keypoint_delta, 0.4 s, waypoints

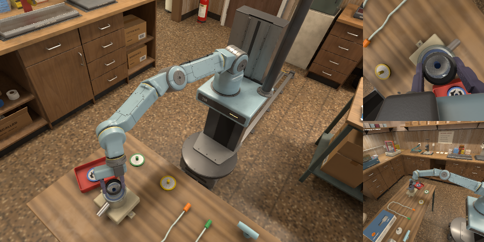R -144 779 408, 18 86 -47, -93 -1 -37, 52. Base. Camera 1706, 7 72 69, 100 -9 0

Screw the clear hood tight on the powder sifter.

R533501489433499458443501530 B500500500
